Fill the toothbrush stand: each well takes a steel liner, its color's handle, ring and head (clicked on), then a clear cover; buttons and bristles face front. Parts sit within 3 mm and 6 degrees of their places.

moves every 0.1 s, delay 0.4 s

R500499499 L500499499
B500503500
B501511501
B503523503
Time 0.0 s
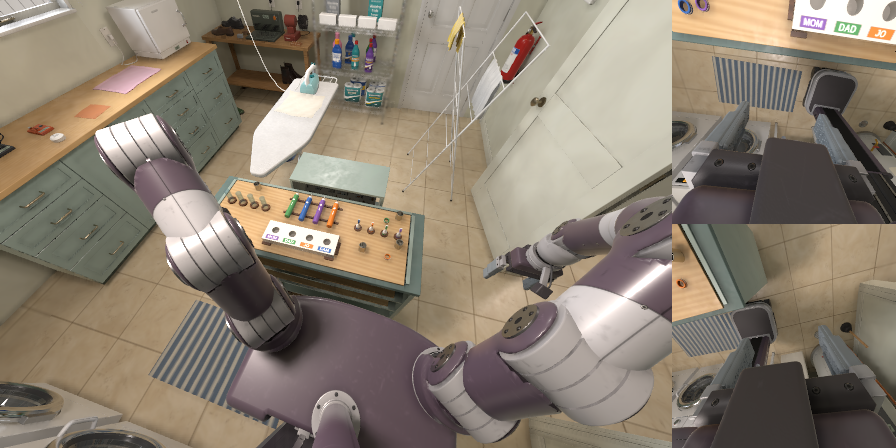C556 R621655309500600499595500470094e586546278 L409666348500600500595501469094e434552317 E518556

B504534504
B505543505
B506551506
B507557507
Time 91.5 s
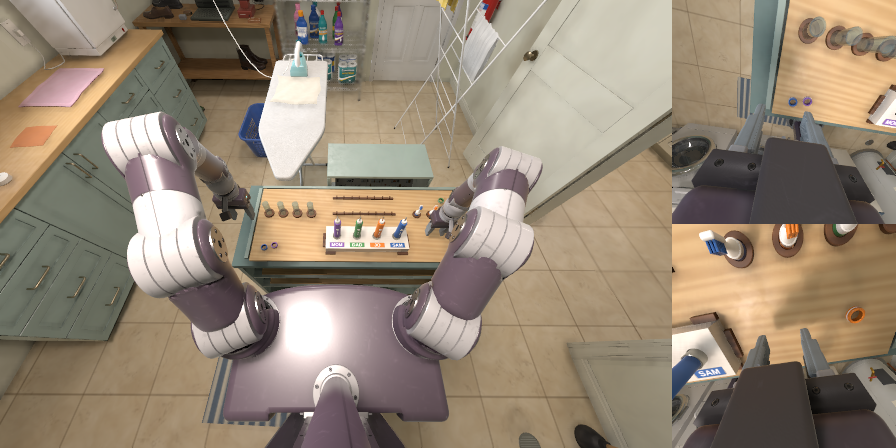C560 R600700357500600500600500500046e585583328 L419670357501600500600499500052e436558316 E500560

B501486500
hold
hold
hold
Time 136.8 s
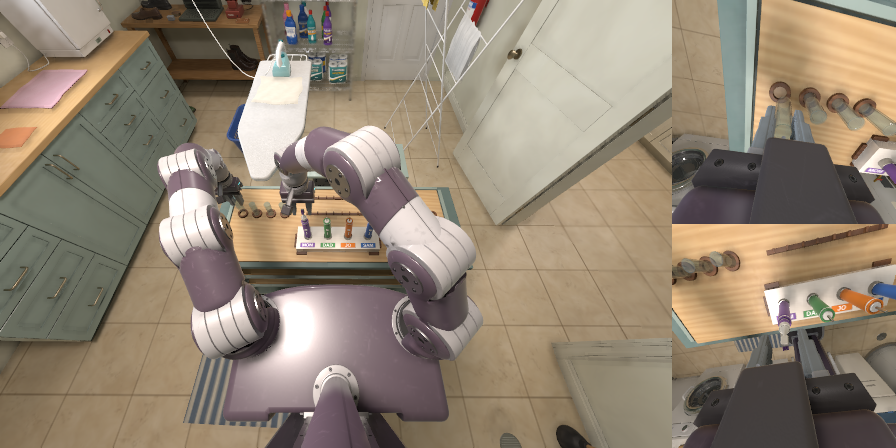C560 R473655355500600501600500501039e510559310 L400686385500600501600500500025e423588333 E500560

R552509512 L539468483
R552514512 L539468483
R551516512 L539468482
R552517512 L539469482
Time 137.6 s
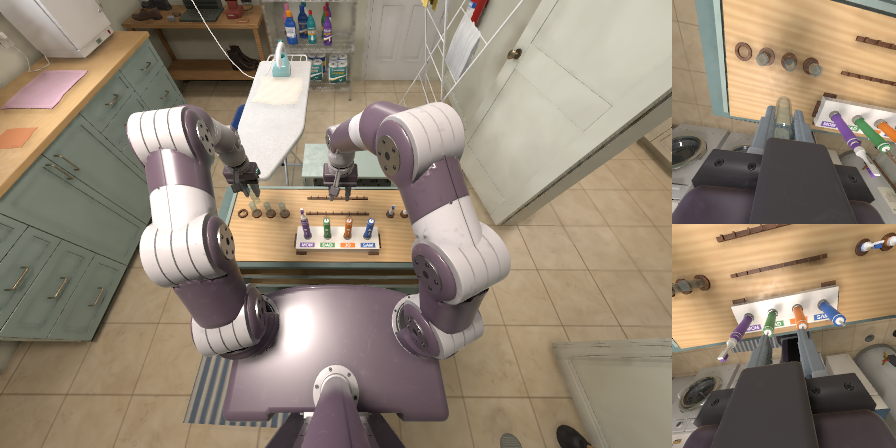C560 R506650363499600500600501501039e528551312 L428656373499600501600501500025e441556319 E500560

R552517512 L540473482
R551517513 L543482480
R551517513 L542492481
R551517513 L538499483
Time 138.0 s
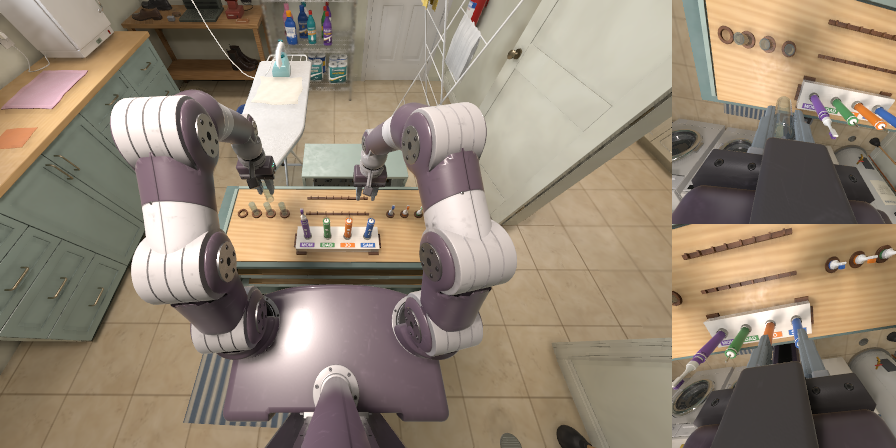C560 R528657369499600499600501501039e538554318 L445643366499600501600501500025e450546309 E500560

R551517512 L528505487
R551517512 L516511492
R550517513 L506510496
R550517513 L501504498
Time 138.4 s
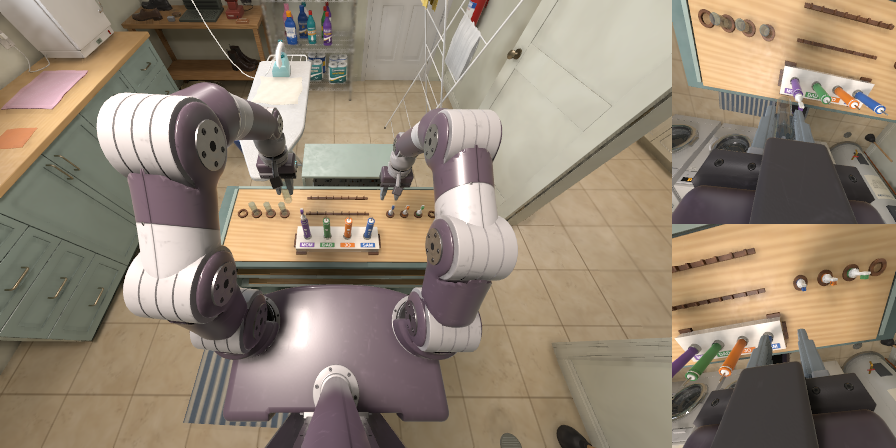C560 R551665375499600499600501501039e549561325 L463635358499600501600501500025e457541300 E500560

R546522511
R538531509
R526532505
R512526503
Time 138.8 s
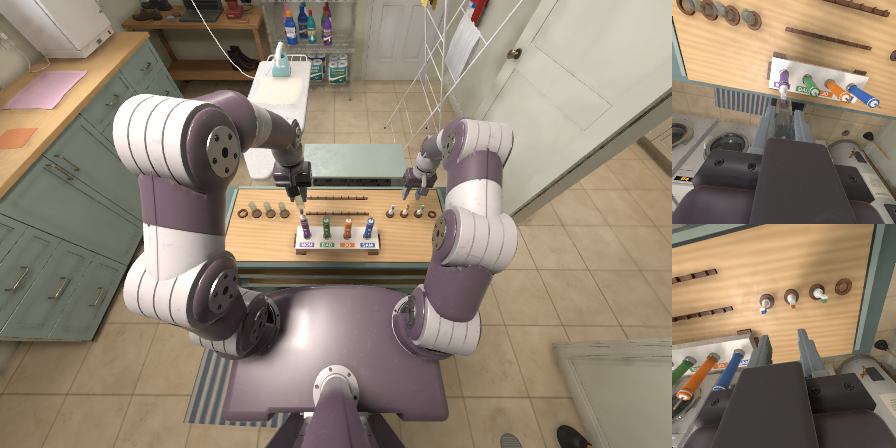C560 R573672381499600499600501501039e561570330 L471639355500600500600500500025e460541300 E500560

R503516501
R499507499
R499501499
hold
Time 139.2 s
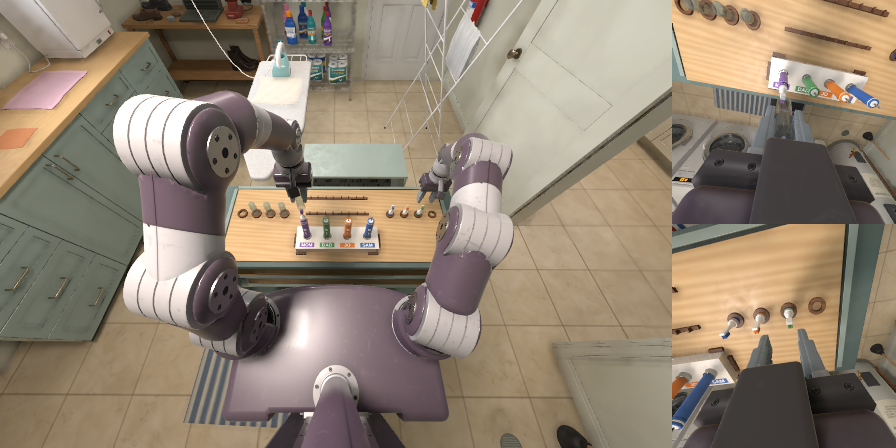C560 R590685385499600499600501501039e571584335 L471639355500600500600500500025e460541300 E500560

hold
L500500499
hold
R497499499 L498500499
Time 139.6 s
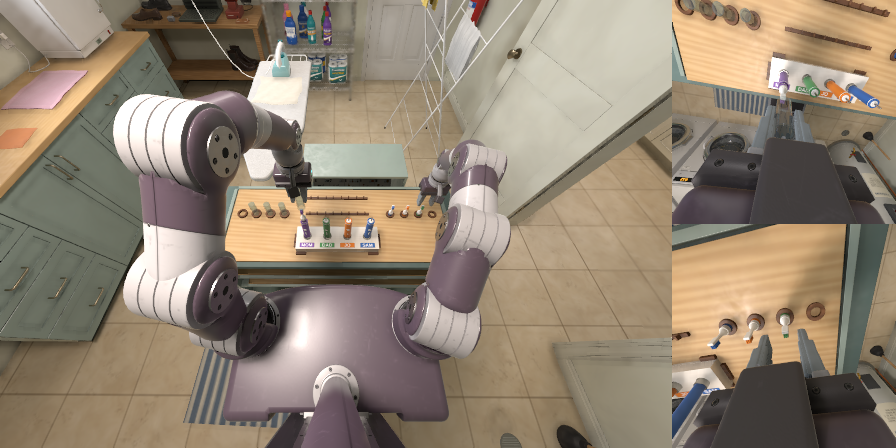C560 R591689385500600499600500501039e572587335 L471639355500600500600500500025e460541300 E500560

hold
L498500498
hold
hold
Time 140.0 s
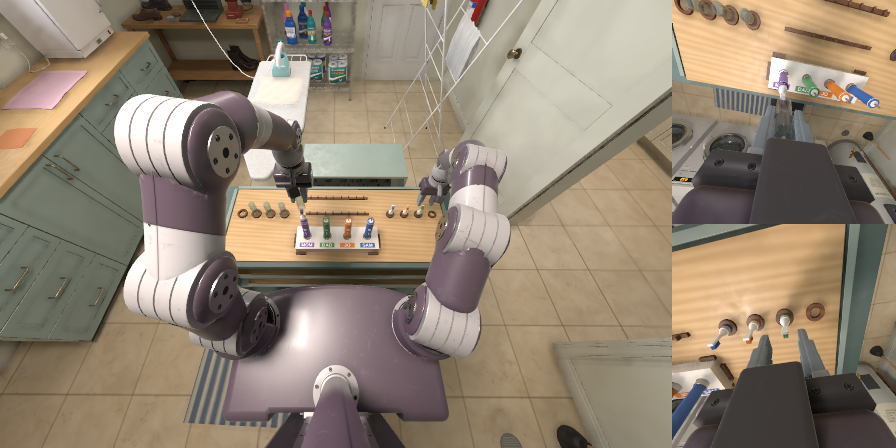C560 R591689385500600500600500501039e572587336 L471639355500600500600500500025e460541300 E500560

L499503498
L499507498
L499510498
L499512499500499500500
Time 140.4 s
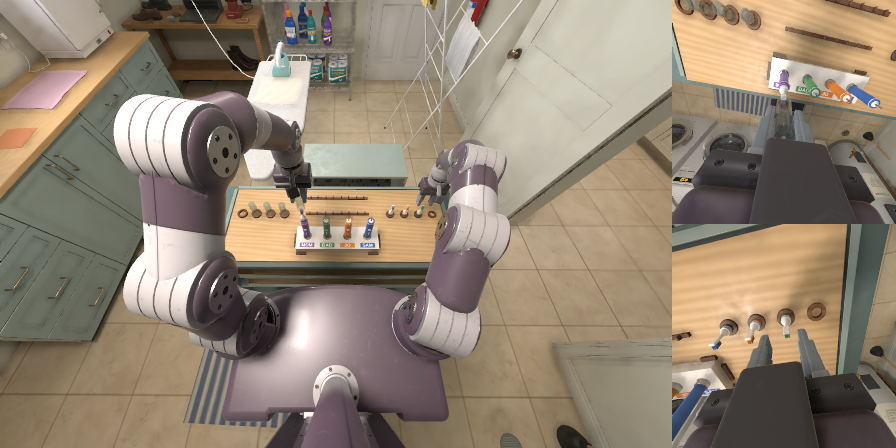C560 R590689385500600500600500501039e572587336 L471640355500600500600500500025e460541300 E500560

L499515499
L499518499
L499518499
L499516501
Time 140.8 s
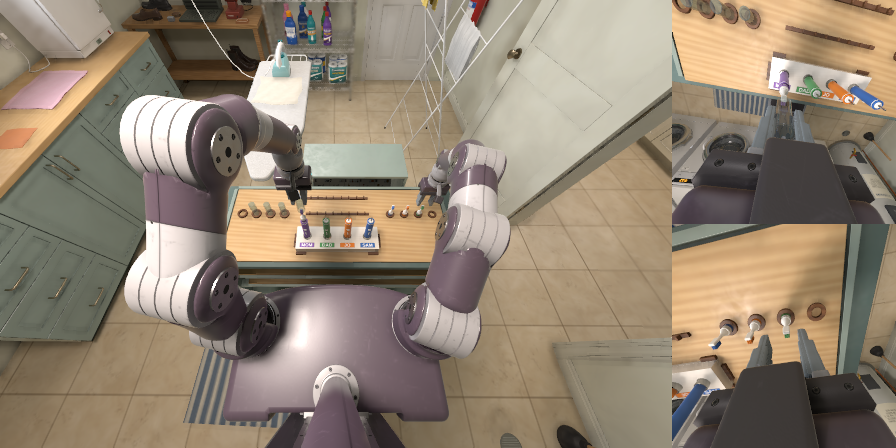C560 R590689385500600500600500501039e572587336 L471642354500600500600500500025e460542301 E500560

L499514500
L499512499
L499512499
L499512499
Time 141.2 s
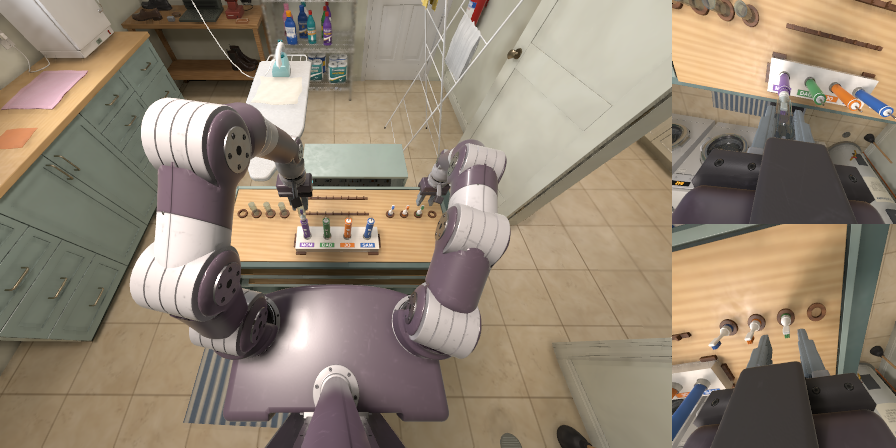C560 R590689385500600500600500501039e572587336 L471650354500600500600500501025e461546305 E500560

L499510499
L500507498
L500503498
L499501498
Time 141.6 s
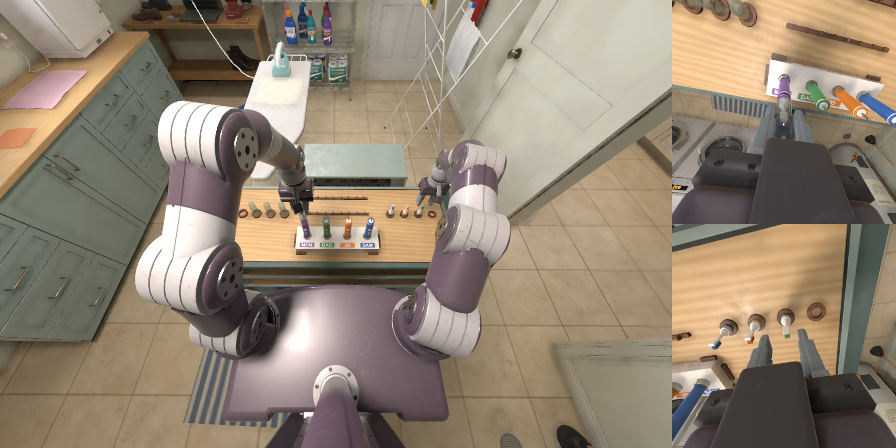C560 R590689385500600500600500501039e572587336 L471657355500600500600500501025e461549309 E500560

hold
hold
R501503500
R502509499
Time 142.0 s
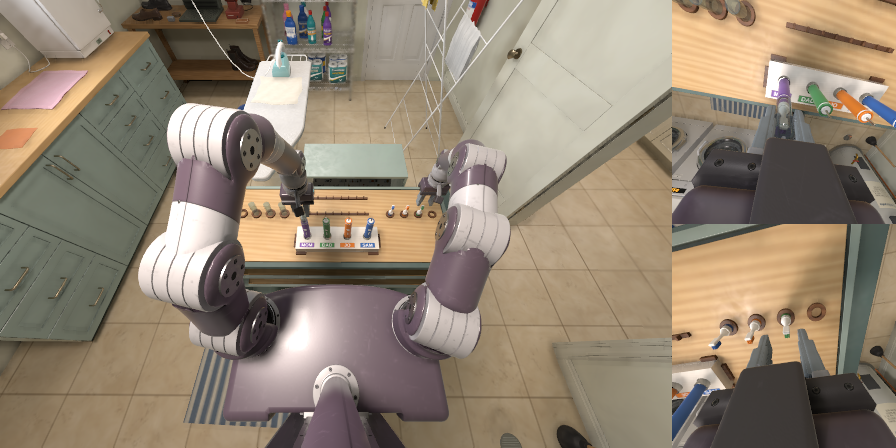C560 R590689385500600500600500501039e572587336 L471660355500600500600500501025e462550310 E500560

R502519499
R501529499
R500532499
R500530499 L499501499500500500521
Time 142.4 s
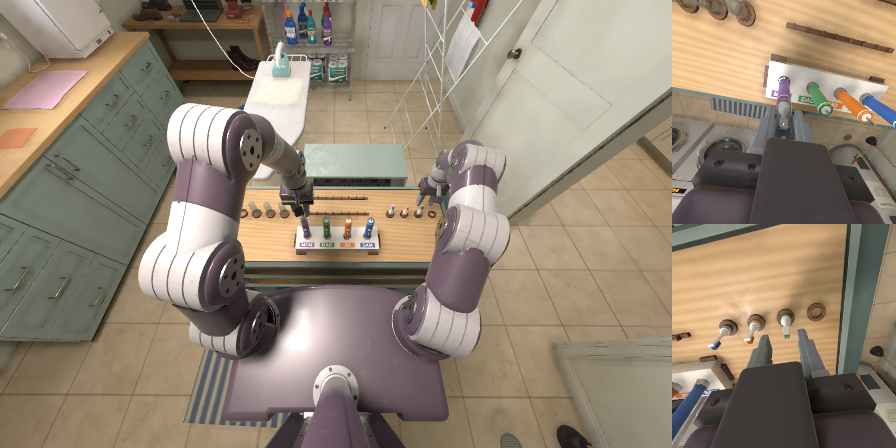C560 R590689385500600500600500501039e572588336 L471660355500600500600500501025e462550311 E500560

R500522499
R499514499501501500471
R499506499
hold
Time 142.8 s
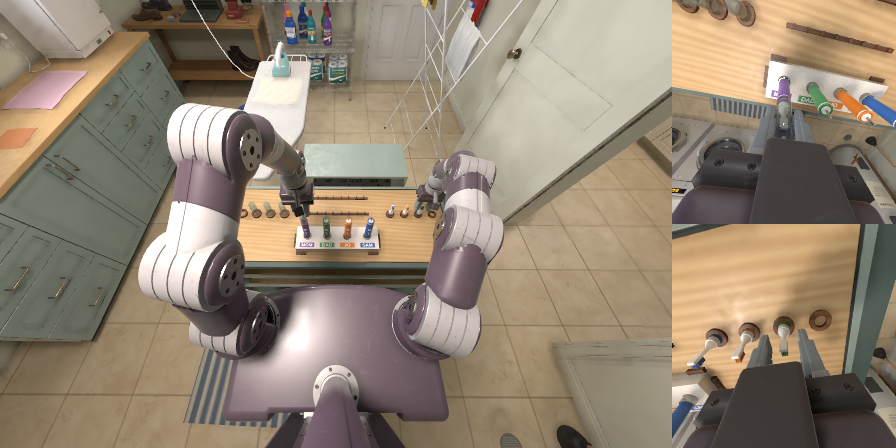C560 R591700385500600499600500501039e573598338 L471660355500600500600500501025e462550311 E500560

hold
R499499499
hold
hold
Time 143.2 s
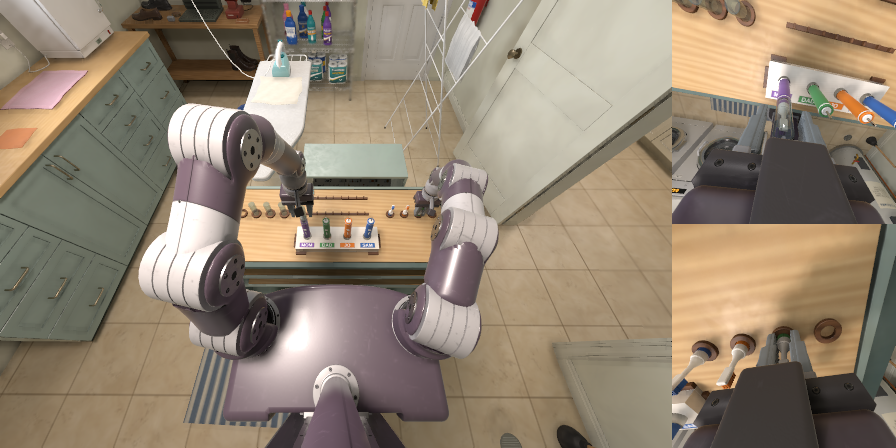C560 R591709385499600500600501500020e574604338 L471660355500600500600500501046e462550310 E500560

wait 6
R499491499 L499491499
R498482499 L498481499
R493470497 L497468499
R485460494 L494461501
R477457491 L480468509
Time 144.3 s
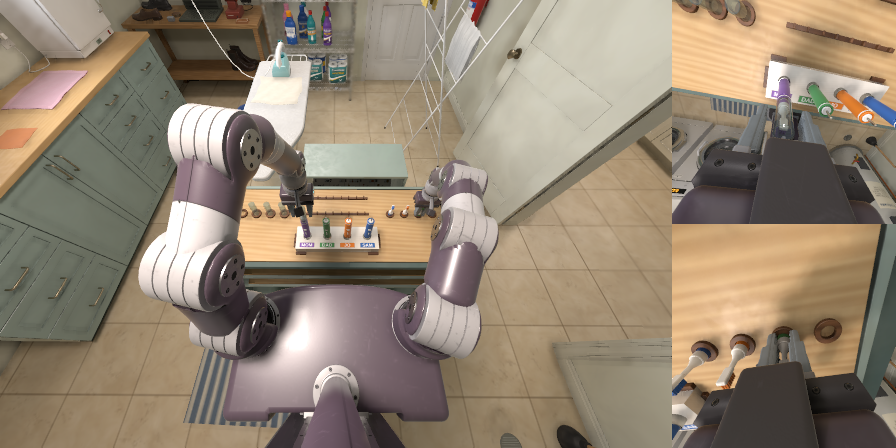C560 R591709385500600500600500500018e574604338 L471660355500600500600500501046e462550311 E500560

R470460490 L464481517
R462468489 L456497522
R456476487 L455510524
R454480486 L457521522
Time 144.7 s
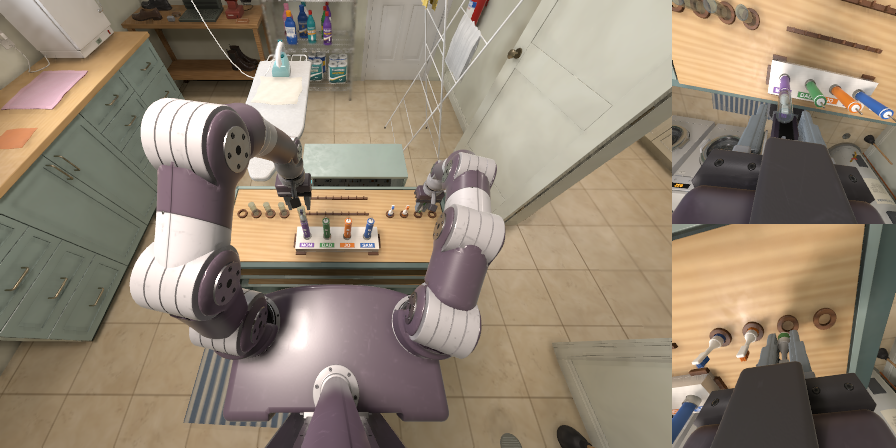C560 R588697384500600501600500500018e571592336 L470648355500600501600500501046e460545304 E500560

R454481485 L459528519
R453480483 L460531518
R453480484 L461532519
R453481484 L461532519
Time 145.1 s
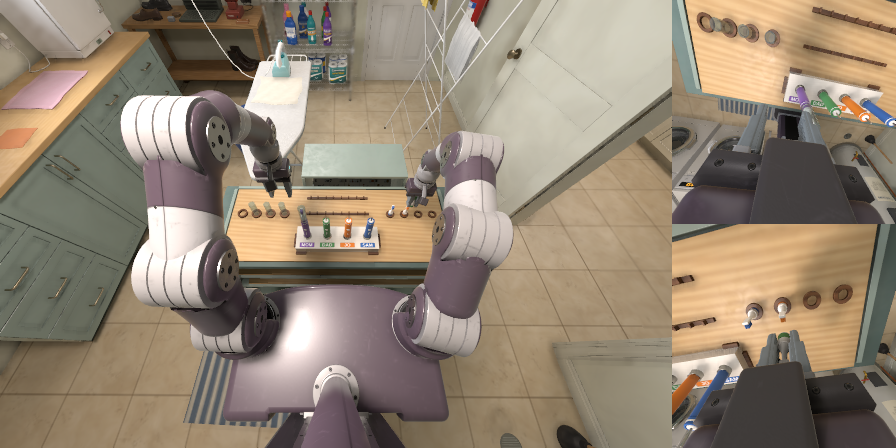C560 R573683380500600501600500500018e562576332 L453645365501600500600499501046e453547309 E500560

R454481485 L461532519
R454481485 L461532519
R454481485 L462532519
R454481484499499500500 L467534516
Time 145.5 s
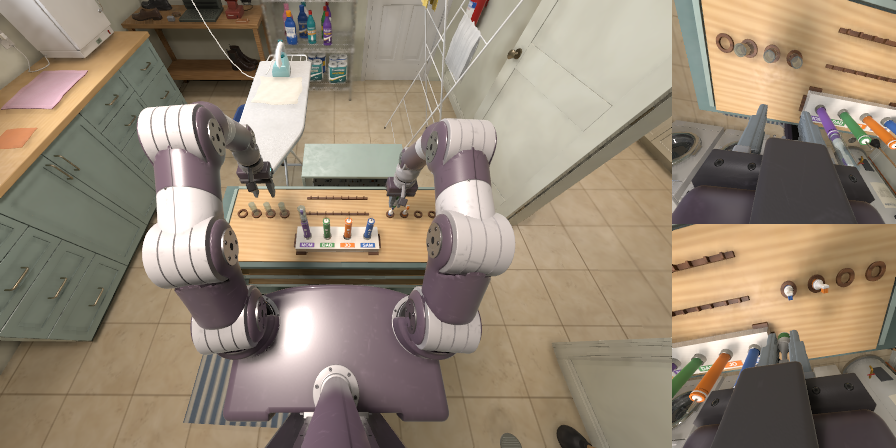C560 R553675374500600501600500500018e550565327 L436658373501600499600499501046e444557321 E500560

R454481484 L473536512501501501500
R454480485 L484530507
R454481485 L494521502
R454485484 L499510500
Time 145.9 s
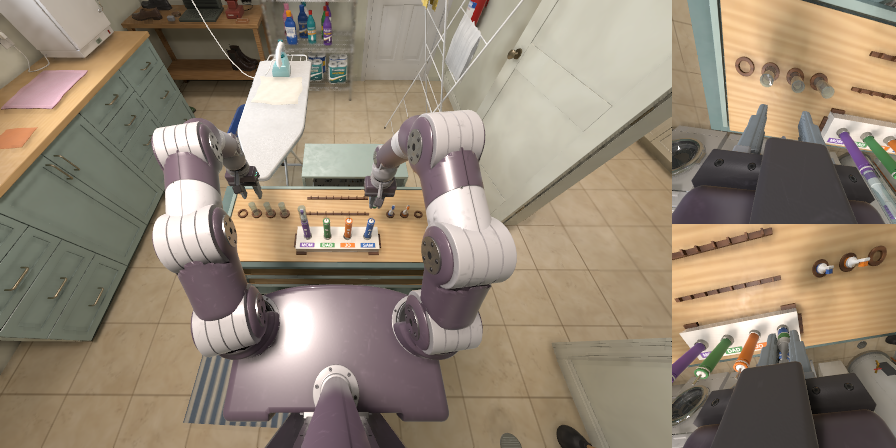C560 R533667367500600501600500500018e539558320 L419672382501600499600499501046e434573330 E500560

R454489484
R459497486
R467506489
R479512493
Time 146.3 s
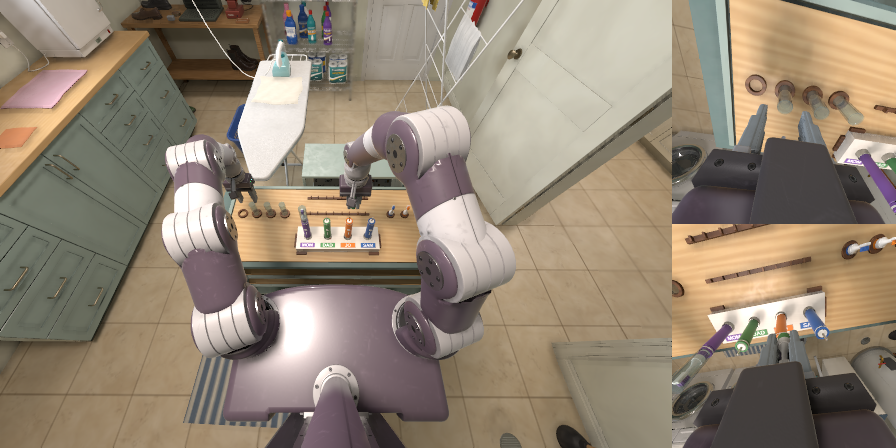C560 R516659362501600501600499501018e530553313 L411684386500600499600500500046e429585335 E500560

R491513496
R498508498 L502499499
R500502498500500501500
hold
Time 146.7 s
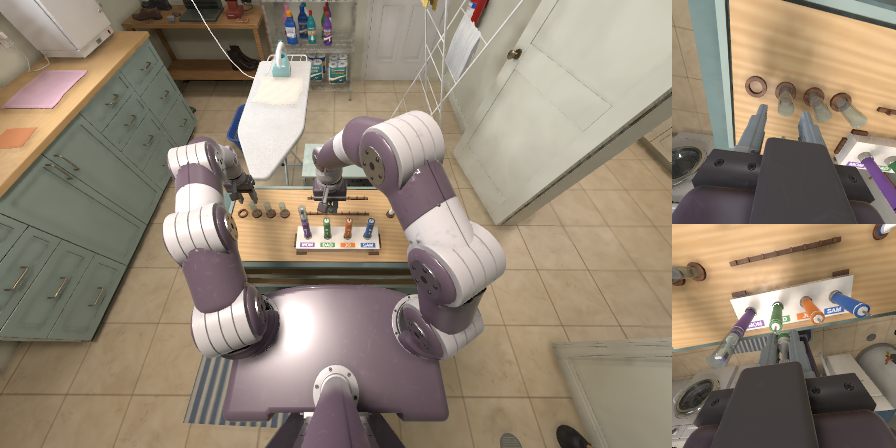C560 R497657356501600500600499501018e521554311 L411686386500600500600500500046e429586335 E500560

R501499499
hold
hold
R502499499 L502499499
